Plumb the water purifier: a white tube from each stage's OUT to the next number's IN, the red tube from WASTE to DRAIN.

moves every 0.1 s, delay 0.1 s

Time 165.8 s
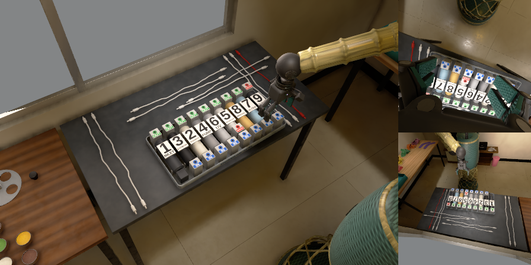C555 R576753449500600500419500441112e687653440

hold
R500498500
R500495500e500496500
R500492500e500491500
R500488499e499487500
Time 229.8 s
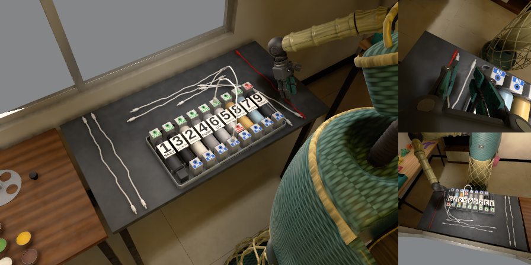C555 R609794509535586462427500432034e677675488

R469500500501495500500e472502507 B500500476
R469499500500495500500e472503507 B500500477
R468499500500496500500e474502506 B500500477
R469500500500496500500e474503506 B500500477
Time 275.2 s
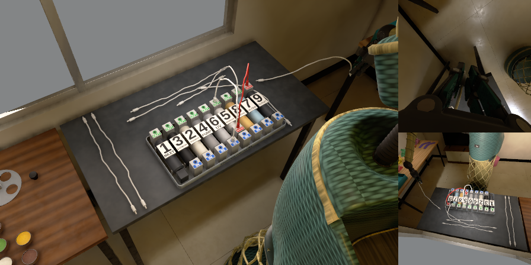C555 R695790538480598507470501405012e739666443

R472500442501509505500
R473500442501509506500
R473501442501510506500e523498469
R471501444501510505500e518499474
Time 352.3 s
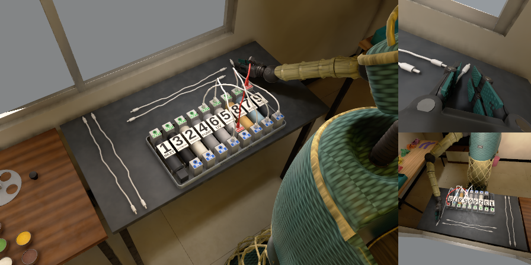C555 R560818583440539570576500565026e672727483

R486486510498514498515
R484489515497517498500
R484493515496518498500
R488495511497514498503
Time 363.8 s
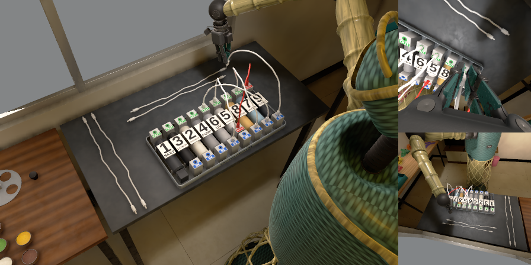C555 R533767538517597483570500571012e621655505

hold
hold
R499499499
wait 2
R490514486496498496500
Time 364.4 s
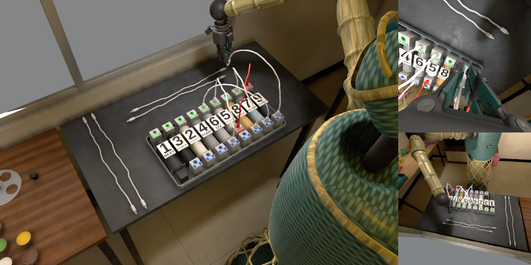C555 R534767539517597483571500571012e622655505

R482529473493496492500
R483538471494497492500
R490538476495498495500
R502534479497499498500
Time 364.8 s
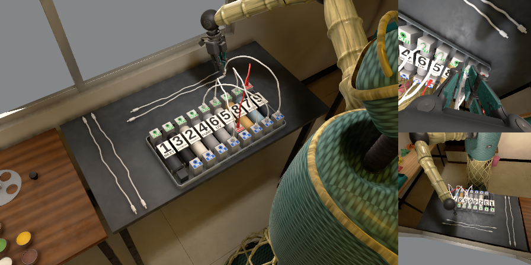C555 R529778530526594477568500573012e609660506

R509528482
R510522485
R508515487500500500500
R505509490
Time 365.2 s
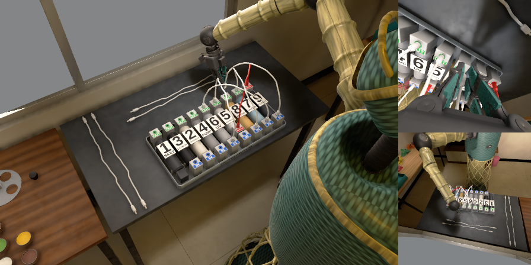C555 R531791523528593474567500574012e606666507

R504505493
hold
hold
hold
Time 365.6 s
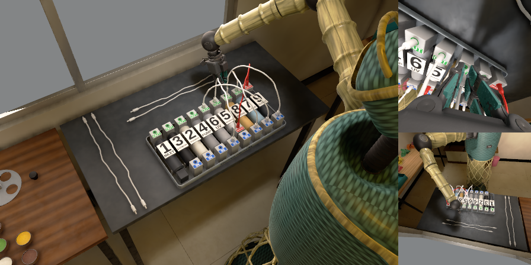C555 R533794520528592474567500574012e607666507

hold
hold
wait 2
R501498499
hold
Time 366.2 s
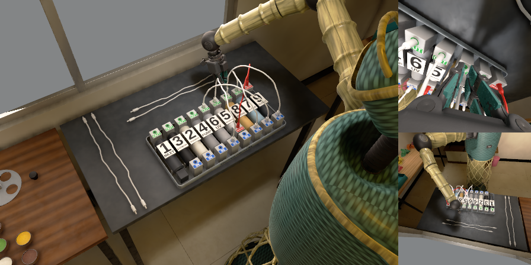C555 R533794520528592474567500574012e607666507

R501499500
hold
hold
hold
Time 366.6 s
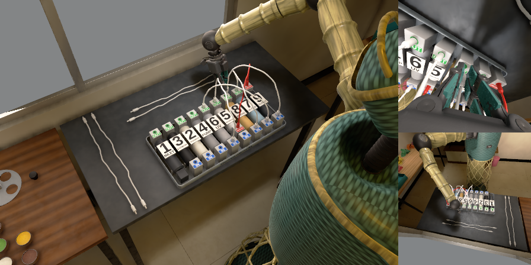C555 R533793520528592474567500574012e607666507

hold
R499501498
R498504498
R498505499
R499505499
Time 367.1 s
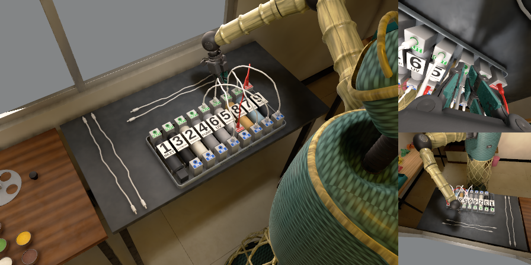C555 R533794520528592474567500574012e606667507

R499505499
R500505499
R500505499
R500505499
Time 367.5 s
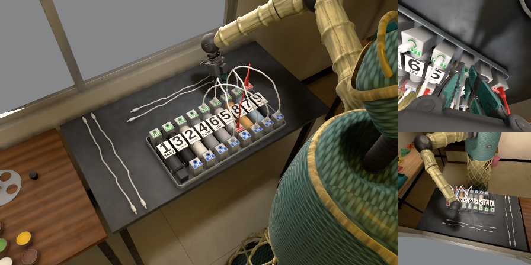C555 R532797519528592474567500574012e605668507

R500505500
R500505500
R499505500501500500500
R499507500502500501500
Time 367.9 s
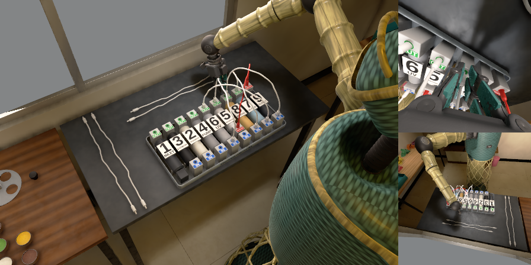C555 R532799519528592474567500574012e604669507

R499509500
R500510500502500502500
R500509500
R500510500
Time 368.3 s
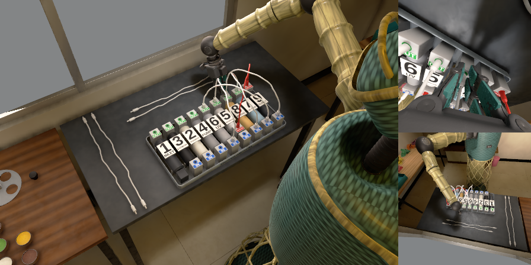C555 R532800519529592475567499574012e603670507

R500511500501500503500
R500513500
R500514500502500503500
R500515499
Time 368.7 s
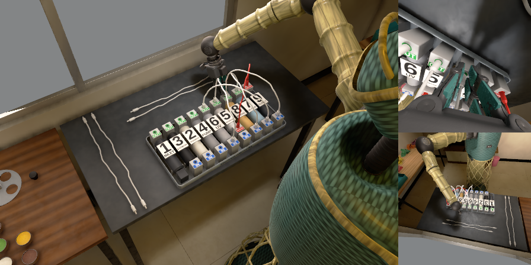C555 R532800520528593475567500574012e603670507

R500516499
R500517499
R500518499
R500517499
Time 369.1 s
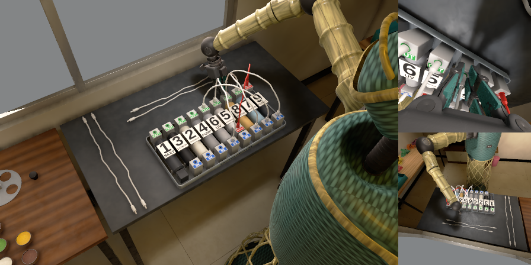C555 R532801520528593476567500574012e603671507

R499501501500500500500
R499501500501500501500
hold
hold
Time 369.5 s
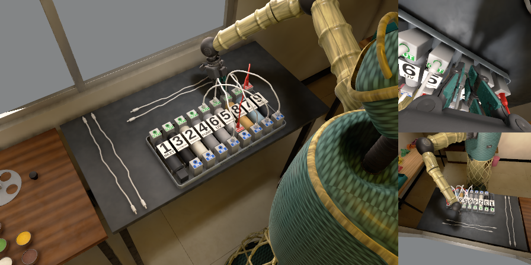C555 R532801520528593475567500574012e603670507

hold
hold
R499500499501501502500
R499499499
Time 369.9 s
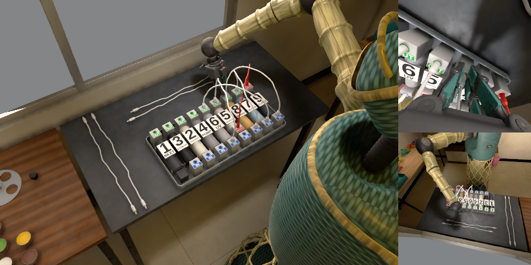C555 R532801520528593476567499575012e603670507

hold
hold
hold
hold
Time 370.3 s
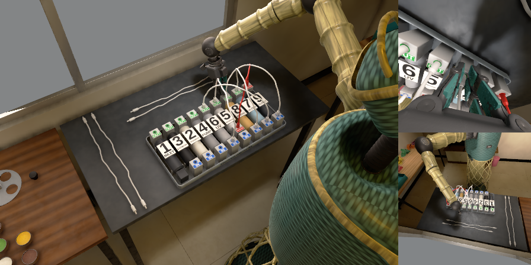C555 R532801520526594476567500574012e605670507

hold
R499499499500500501515
hold
hold
hold
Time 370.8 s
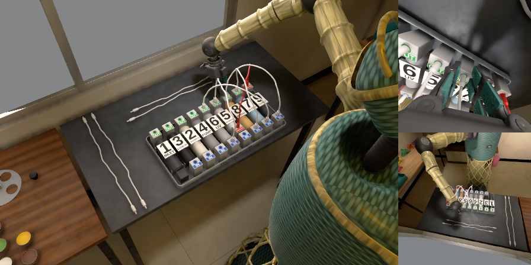C555 R532801520526594476567500574027e605670507

R499498500
R498495501
R496490503
R493483506
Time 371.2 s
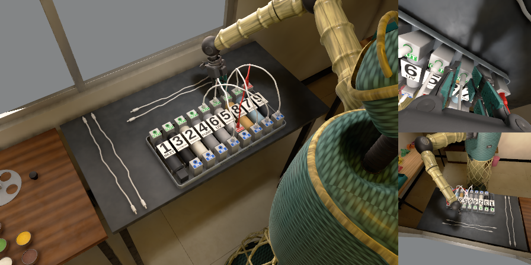C555 R531800520526594476567500574027e605669507

R486478508501500501503
R476477507503500503500
R467481503506499506500
R458488497509498510500
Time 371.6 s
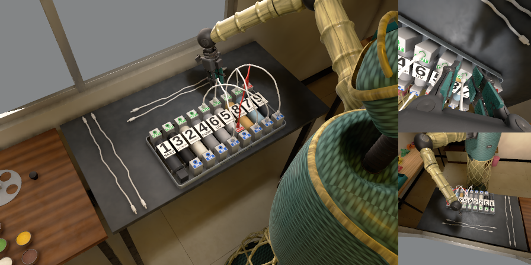C555 R524791524522595479567500574030e604666507

R451495491512497514500
R446501485514495517500
R443504481515493520500
R443506480515491521500
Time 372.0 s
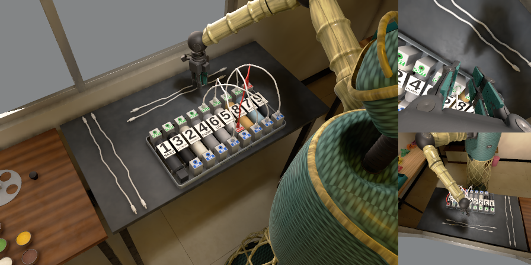C555 R502790520502600498563500578030e597661505

R444506479515488522503
R444507479514485522500
R445507479511483523504e480508496
R448507480509481522500e490520501
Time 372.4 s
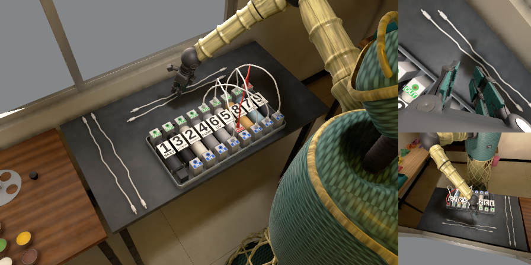C555 R477792512470594517547499588035e586659502

R451508481507479522500
R451508482506477523500
R453509483504475523504
R455508485502473523500
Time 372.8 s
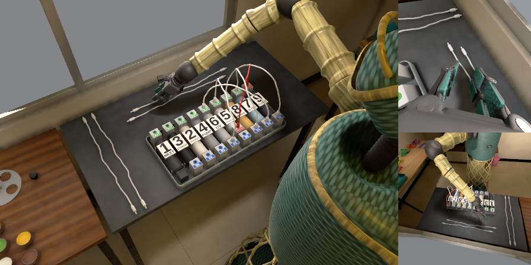C555 R455796504438577510516500599037e582671503

R457508487500472522500
R459509488497472521503
R461509488496472519505
R467513490495474516500
